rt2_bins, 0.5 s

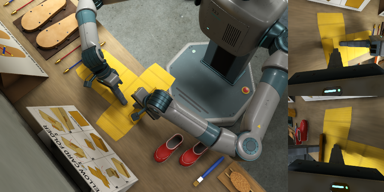R 598 -138 16, 1 58 -81, 0 -81 -58, 0. L 585 -74 63, 0 -43 -90, 0 -90 43, 0. Base. Camera 935 269 1414, -28 -24 -93, -67 75 1

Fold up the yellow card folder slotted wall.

0 122 142 128 128 128 128 255 51 130 119 133 128 128 255 128 128 128
